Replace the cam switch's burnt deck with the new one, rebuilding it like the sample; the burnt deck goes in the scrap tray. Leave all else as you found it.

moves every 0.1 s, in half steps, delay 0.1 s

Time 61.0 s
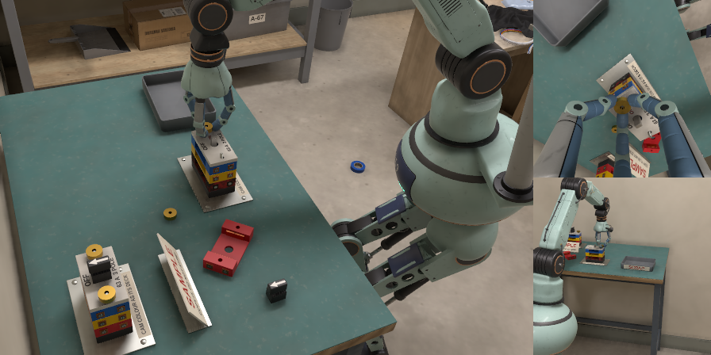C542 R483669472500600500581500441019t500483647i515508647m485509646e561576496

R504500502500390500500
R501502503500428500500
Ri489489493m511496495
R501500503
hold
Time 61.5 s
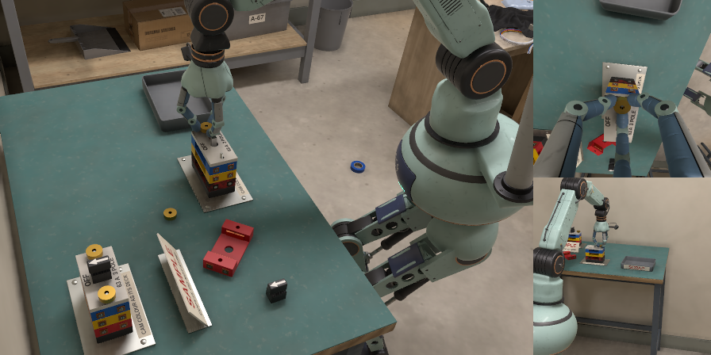C542 R483669472500600500600500501020t500482647i516508647m485509646e561575496

Rt500508496i491492495m508497496
Rt500503499i497497499m503499499
Rt500499500i501500500m499501500
Rt500497500i503501500m497502500
Rt500495500i505502500m496503500
Rt500495499i505503499m495503500
Rt500495499i503503499m495503500
Rt500499499m495503500
R501502498500508500500t500501500i500501500m495503501
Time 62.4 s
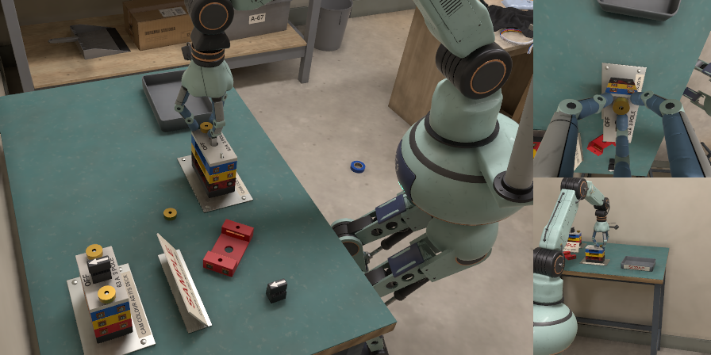C542 R483669472500600500600500501031t500475647i521511646m481511646e561575496

R501502498500548500500
R501500498501592498500m494502501
R499502497503614499500m493501502
R499502497502618501500
R500500500502618501500m501499500
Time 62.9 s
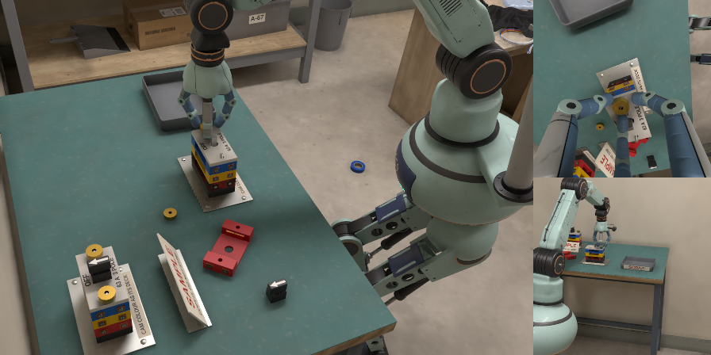C542 R484670472500600500585500447034t500476647i521512646m477514646e561576496

R499500502500618500500m503498500
R500500500500618500500m504498500
R500500500501618498500
R500500500501618498500
R500500500500618500500
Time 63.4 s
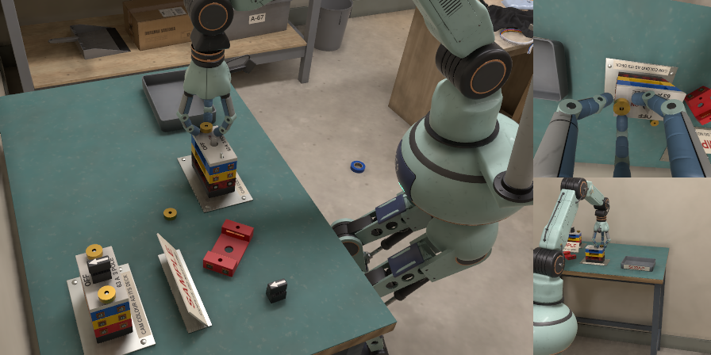C542 R484669472500600500492500400032t500476647i521512646m479512647e561576496

R500500500500618500500
R500502500500618500500
R498502499500618500500
R500500500500618500500
R500500500500616500500
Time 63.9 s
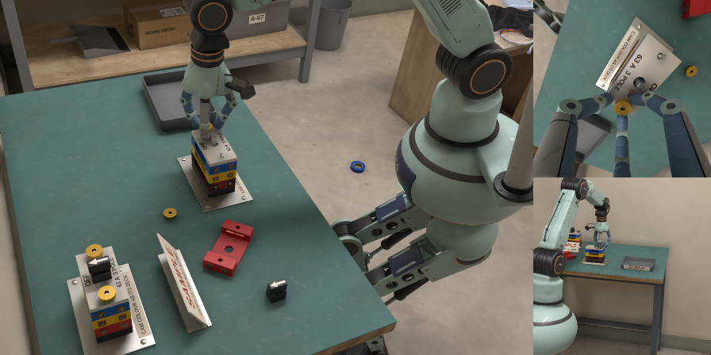C542 R483670472500600499407500462031t500476647i520512646m480512647e561576496

R500500500501618498500
R500500500501618498500
R500500500500618500500
R500500500502616501500
R500500500502616501500
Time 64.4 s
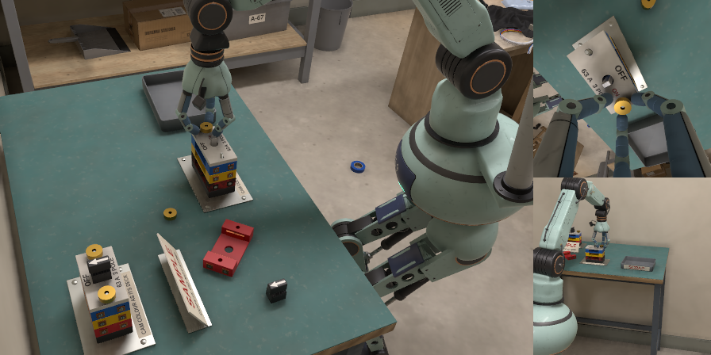C542 R484670472500600499424501565031t500476647i521512646m480512647e561576496

R500500500500618500500
R501500498500618500500
R503500499500620500500
R500500500500616500500
R500500500500618500500
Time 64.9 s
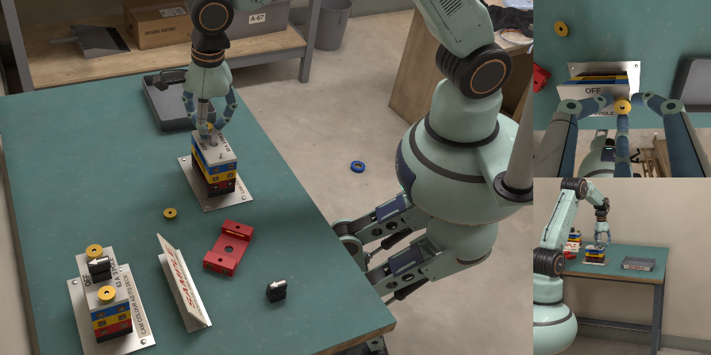C542 R484669472500600500533501594031t500476647i521512646m480512647e561575496

R500500500500610500500
R500500500500568500500
R500500500500526500500
hold
hold
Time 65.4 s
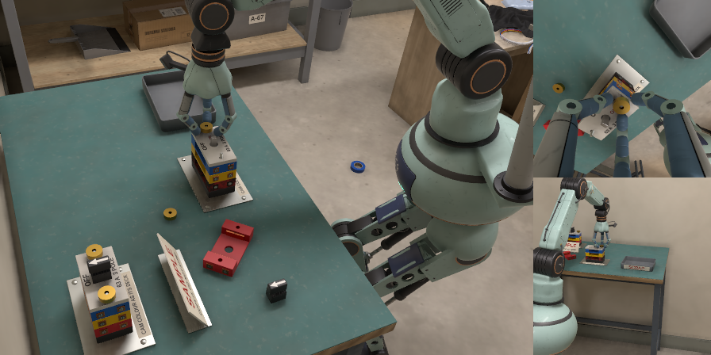C542 R484669472499600499583501556031t500476647i521512646m480512647e561575496

Rt500505500i496498500m505497500
hold
Rt500505500i496498500m505497500
Rt500500499i496498500m505497500
Rt500499499i496498500m505497499
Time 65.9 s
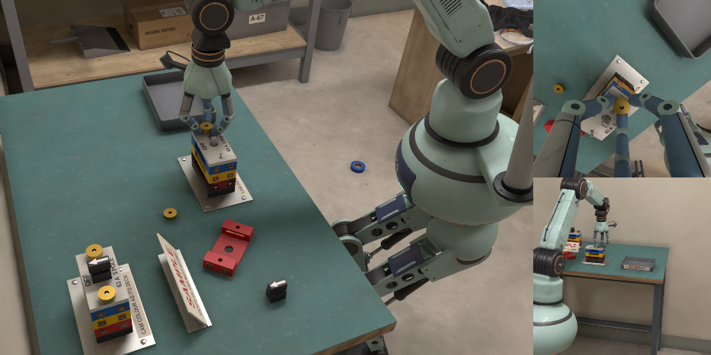C542 R484669472499600499583501556022t500480647i517510647m485509647e561575496

Rt500503499i499499499m502499498
Rt500507498i495497497m506497496
Rt500510497i491495495m510495495
R500500500500492500500t500510496i490494495m511493494
R500500500500452500500i490494495
R500500500500408500500
R500500500500388500500
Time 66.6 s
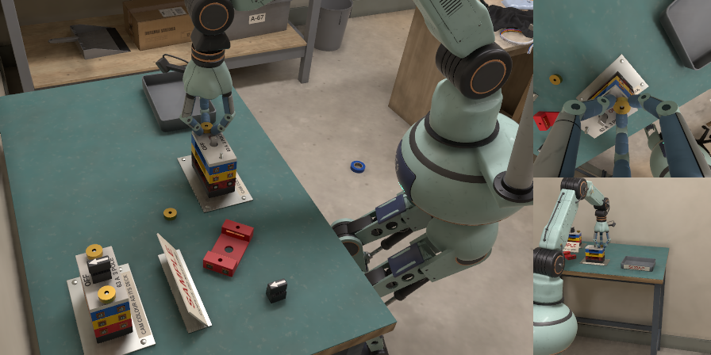C542 R483670472499600499567501575019t500482646i515509646m485507646e561575496

R500500500500384500500
R500500500500382500500i491492495m512496495
R500500500500382500500
R500498500500382500500
R500498500498382499500
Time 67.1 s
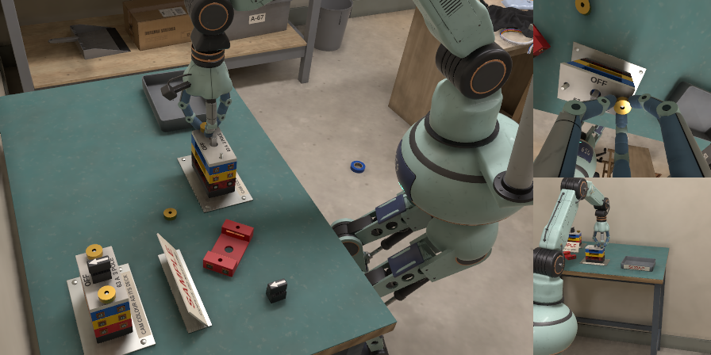C542 R484670472500600500465500594019t500482646i515510646m485507646e561576496

R500500500498382499500
R500500500500382500500i491491494m512496494
R501500498500382500500
R501500498498382499500
R501500498498382499500
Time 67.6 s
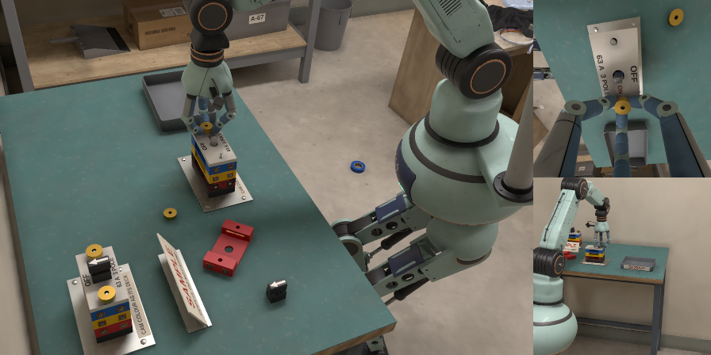C542 R483670472500600500401500512019t500483646i515510646m485508646e561576496

R503498499500382500500
R503498499500382500500i492490494m513497494
R503500499498382499500
R503500499498382499500
R503498499500382500500
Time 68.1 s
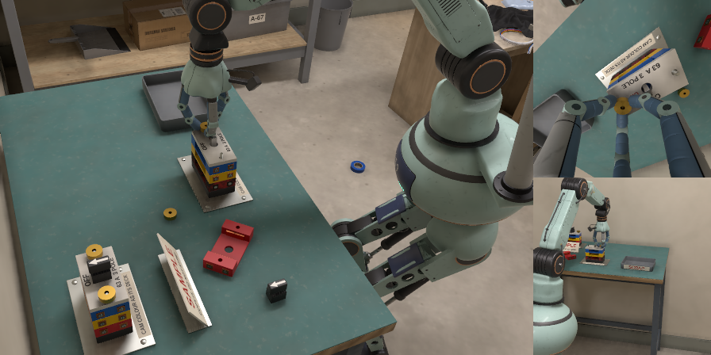C542 R483669472500600499444500417019t500483646i516510646m486508646e560576496

R503498499500382500500
R504500500500382500500
R504500500500384500500
R504498500500382500500
R504498502500382500500
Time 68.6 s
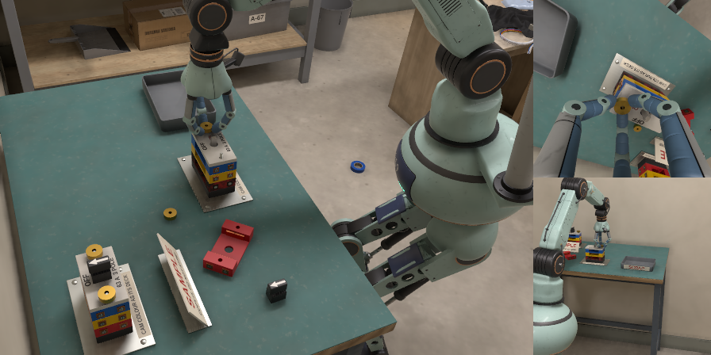C542 R483669472500600500548500412019t500482646i516509645m486508646e561576496

R504498502500382500500
R504498502500382500500t500508497i491492495
R504498502500390500500
R503498504500430500500
R501500503500474500500
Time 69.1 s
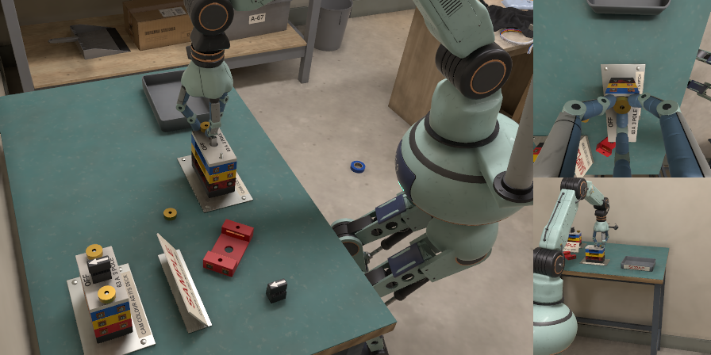C542 R483669472500600500600500496019t500482646i516508646m486508646e561575496

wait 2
Rt500506497i492495496m509497496
Rt500502499i497498499m503499499
Rt500499500i501500500m499501500
Rt500497500i503501500m498502500
Rt500496500i504502500m497502500
hold
Ri501500500
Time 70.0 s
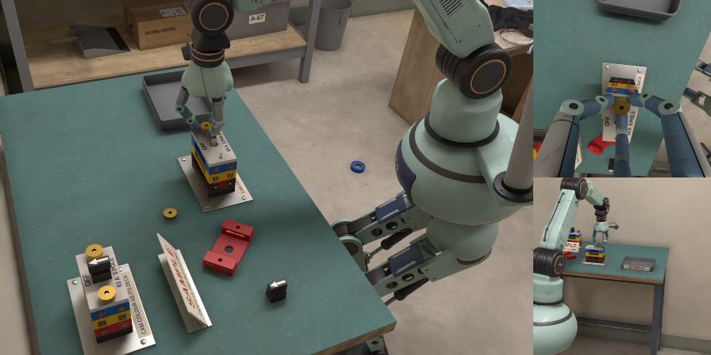C542 R483669472500600500600500501025t500478647i518510646m483509647e561575496

Rm498502500
R500500500500508500500i499500500
R500500500500550500500
R500500500500594500500m498501500
R500500500501612498500
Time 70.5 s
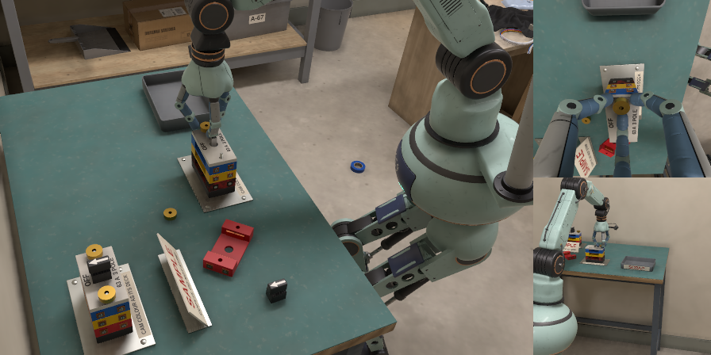C542 R484669472500600500597500476029t500477647i519510646m481511646e561575496

R500500500501616498500
R500500500500618500500i501501500
R500500500500618500500
R500500500501618498500i501501501
R500500500501618498500
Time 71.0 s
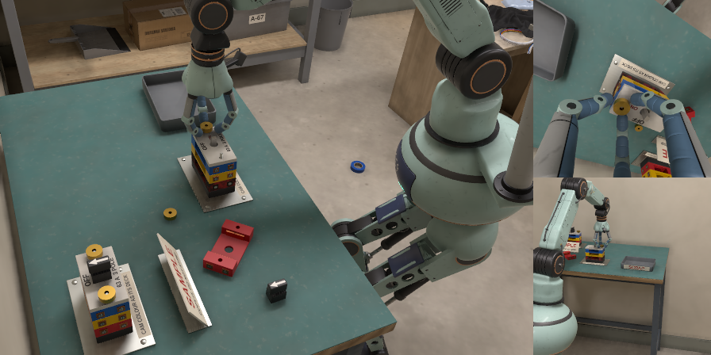C542 R484669472500600500513500401031t500477647i520511646m480512646e561576496

R500500500502618501500
R500500500502620501500
R500500500500618500500
R500500500500616500500
R500500500500618500500i501502500
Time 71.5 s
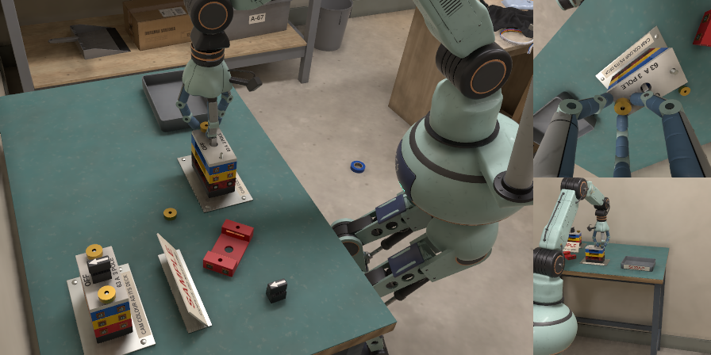C542 R484669472500600500424500435030t500477647i520511647m480512646e561576496

R500500500500618500500i501501500
R500500500500618500500
R500500500500618500500
R500500500500618500500
R500500500500618500500
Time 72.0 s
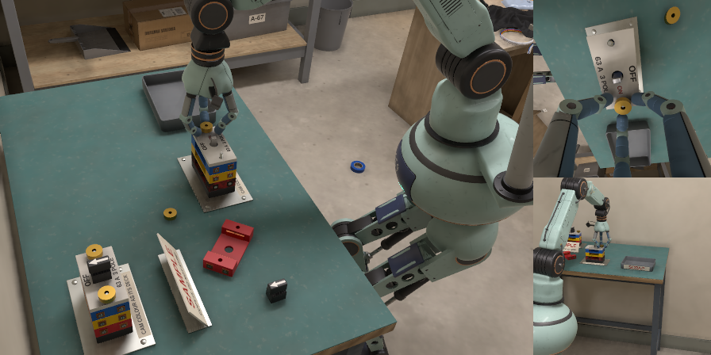C542 R484669472500600499412500547031t500477647i521512647m480512646e561575496

R500500500500618500500
R500500500500616500500
R500500500500618500500
R500500500500620500500
R500500500500618500500
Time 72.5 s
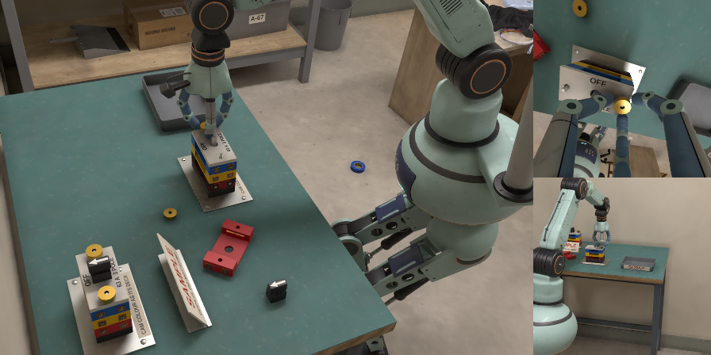C542 R484669472500600499503501600031t500477647i521512647m480512646e561575496

R500500500500616500500
R500500500501618498500
R500500500501610498500
R500500500500568500500
R500500500502526501500
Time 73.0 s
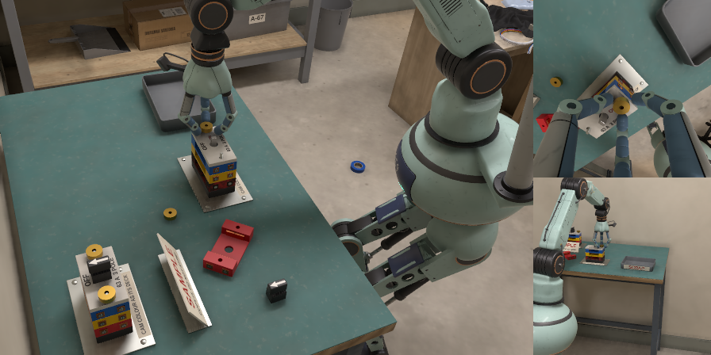C542 R483669472500600499581500559031t500477647i521512647m480512646e561575496

hold
hold
Rt500505500i496497500m504497500
hold
Rt500505500i495497500m504497500
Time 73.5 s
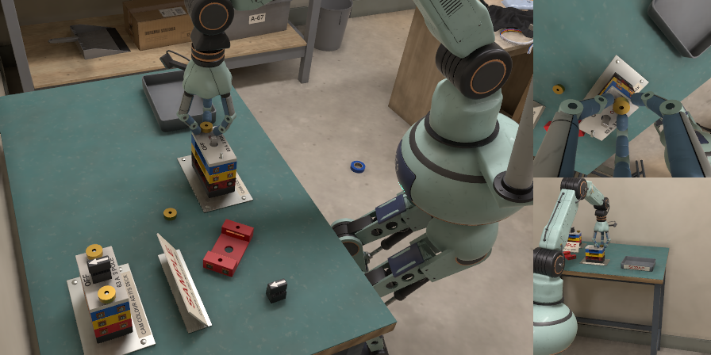C542 R483669472500600500583500555027t500479647i519511647m481511647e561575496

Rt500500499i495497500m504498500
Rt500499500i495497500m504498500
Rt500502499i498499499m501499499
Rt500507498i495497497m505497497
Rt500510496i490495494m509495495
R501500498500492500500t500510496i488494494m511494495
R501500498498452499500i489494494
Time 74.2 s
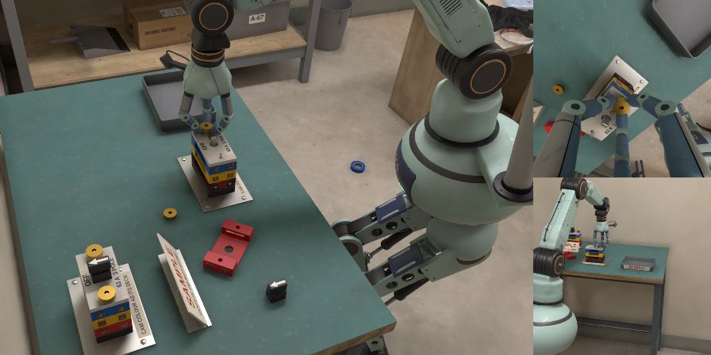C542 R483669472500600500583500555020t500481646i515508647m485508646e561575496

R501498498498408499500
R502498501500386500500
R503500499499380502500
R503500499498380499500
R502498501500380500500
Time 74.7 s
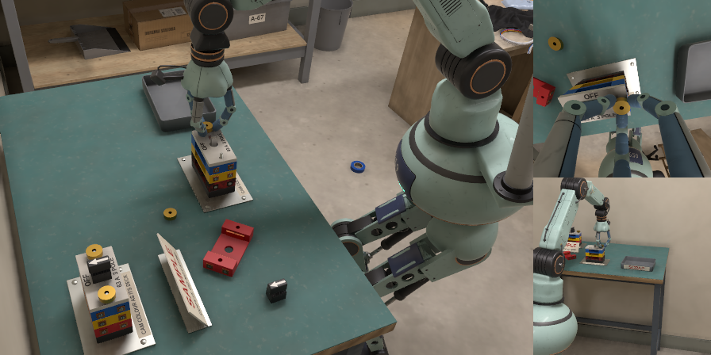C542 R483669472499600499510501600019t500482646i515508647m485509646e561575496

R502498501500380500500
R503498499500380500500
R502500501498382499500
R502498501498380499500
R502498501500382500500
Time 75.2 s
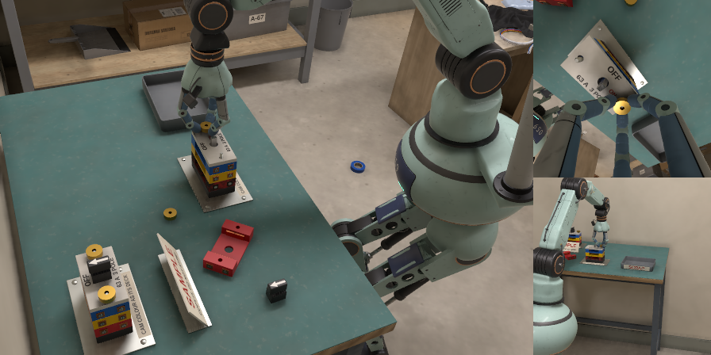C542 R483669472500600499416500554019t500482646i515509647m485509647e561576496

R502500501500380500500
R502498501500380500500
R502498501500382500500
R502498501500382500500m510493494
R502498501498384499500
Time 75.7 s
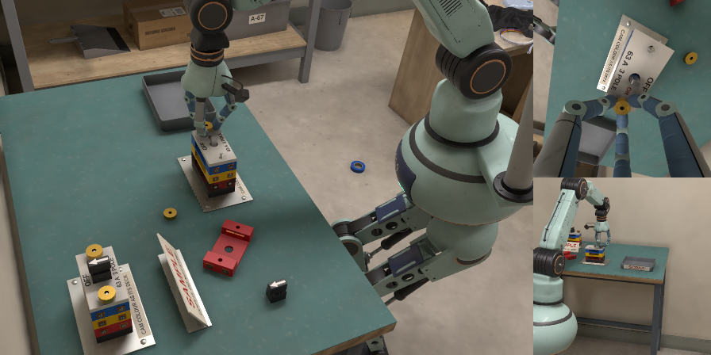C542 R483669472500600500409500458019t500483646i515509646m485509647e561576496

R502498501498382499500
R502498501500382500500
R500498500500380500500
R500498500500382500500
R500498500500382500500m513494494
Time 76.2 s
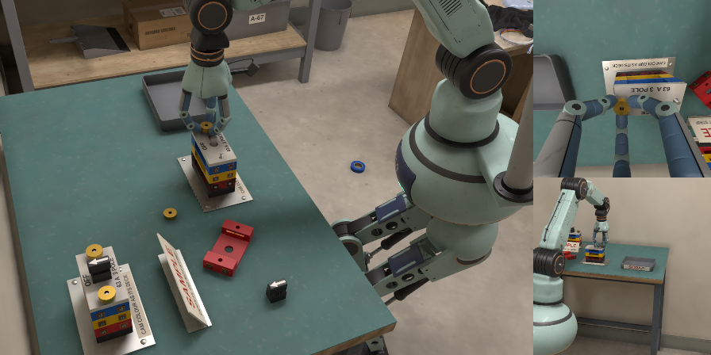C542 R484669472501600500507500400019t500482646i514509646m484508646e561576496

R500498500499382502500
R500498500499382502500
R500498500500382500500
R500498500500382500500
R500498500500390500500
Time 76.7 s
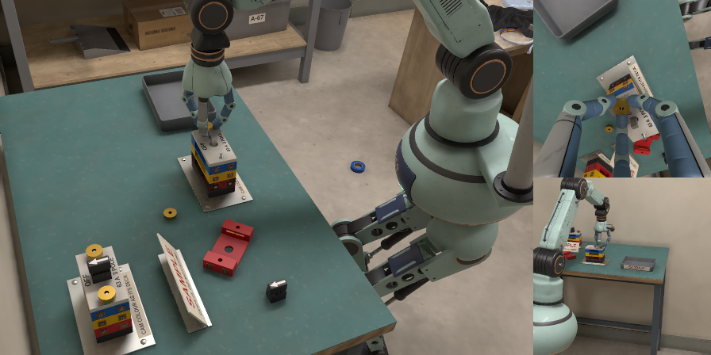C542 R483669472500600500587500451019t500482646i515508646m485509646e561576496

R503498499500432500500
R503498499500476500500
hold
hold
Rt500506498i492496497m509495496
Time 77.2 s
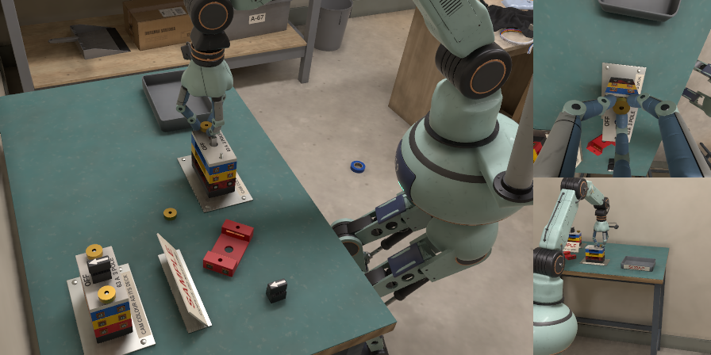C542 R484669472500600500600500501021t500481647i516508647m484508647e561575496

Rt500502499i497499499m503498499
Rt500499500i501501500m499501500
R500500500t500497500i503502500m497502500
Rt500496500i504502500m496503500
Rm497502500
Rt500499500i502502500
Rm499501500
R500500500500508500500i501501500m499501500
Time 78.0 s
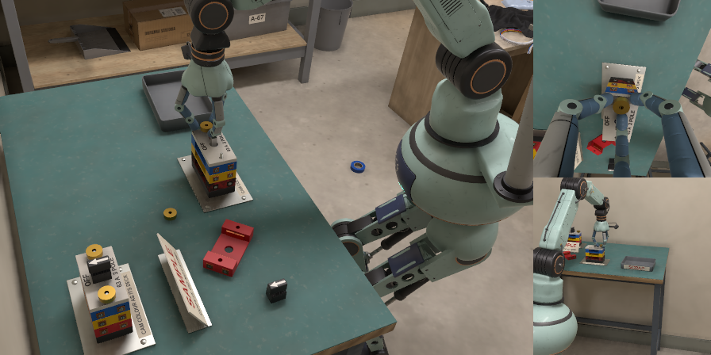C542 R484669472500600500600500501029t500477647i520510647m481511647e561575496

R500500500500548500500
R500500500500592500500t500499500
R500500500500612500500
R500500500500618500500
R500500500500618500500
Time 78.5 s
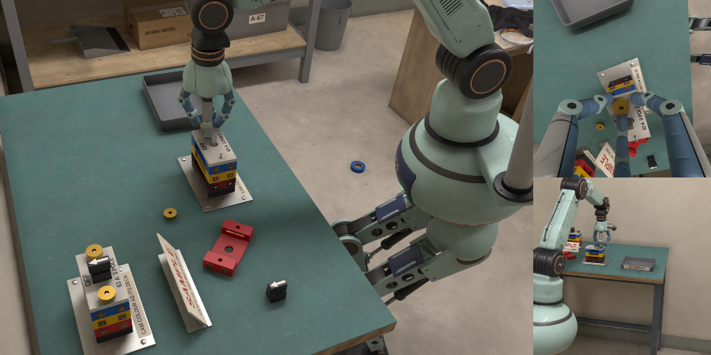C542 R484669472500600500579500438031t500476647i520512647m480512647e561575496

R500500500501618498500
R500500500501620498500
R500500500500618500500
R500500500500616500500
R500500500501618498500
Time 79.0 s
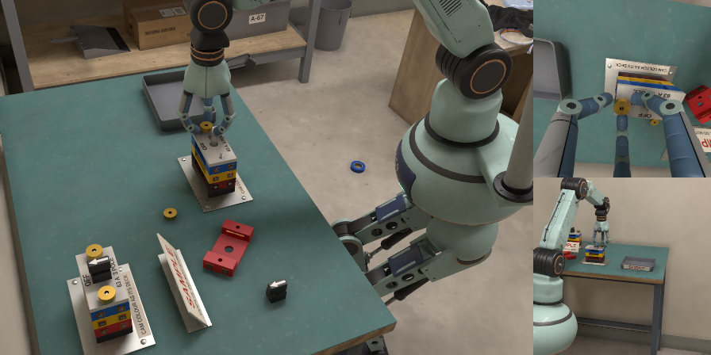C542 R484669472500600500491500400031t500476647i520512647m480512647e561575496

R500500500501618498500
R500500500500618500500
R500500500502618501500
R500500500500618500500
R500500500500618500500
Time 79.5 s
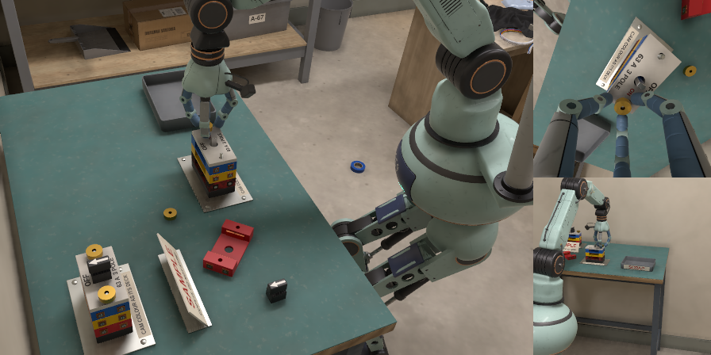C542 R484669472500600500404500472031t500476647i520511647m480512647e561575496

R500500500500618500500
R500500500500616500500
R500500500500618500500
R500500500500618500500
R500500500500618500500
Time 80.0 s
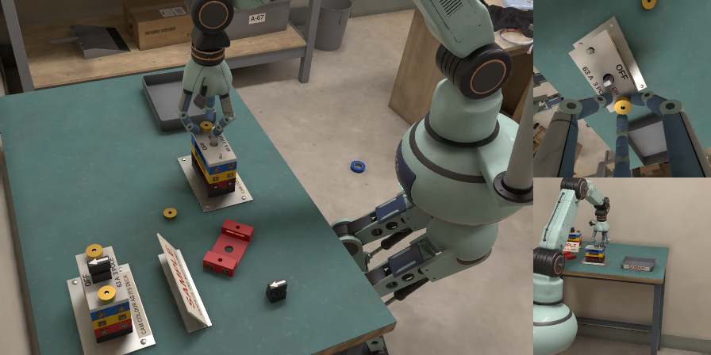C542 R484669472500600499424500565031t500476647i520511647m480512647e561575496

R500500500501618498500
R500500500501618498500
R500500500500620500500
R500500500502620501500
R500500500502616501500
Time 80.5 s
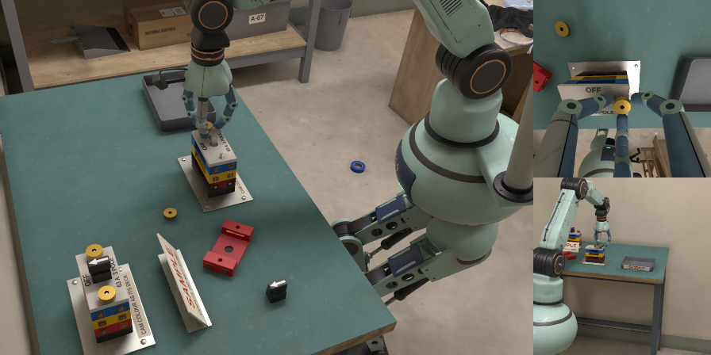C542 R484669472500600499524501597031t500476647i520511647m480512647e561575496

R500500500500608500500
R500500500500570500500
R500500500500526500500
hold
hold
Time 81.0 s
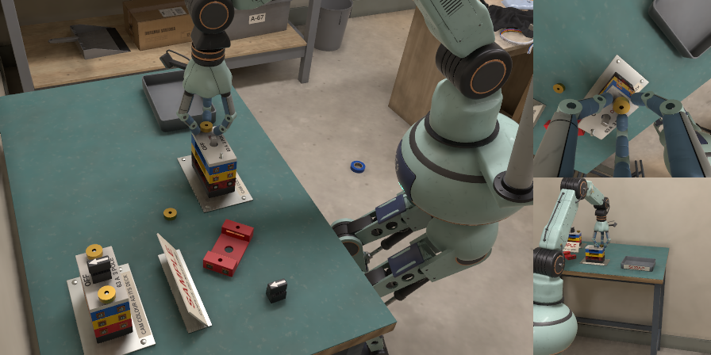C542 R484669472499600500583501555031t500476647i520511647m480512647e561575496

Rt500506500i495498500m504497500
hold
Rt500506500i495497500m505497500
Rt500501500i495497500m505497500
Ri499499500m505498500
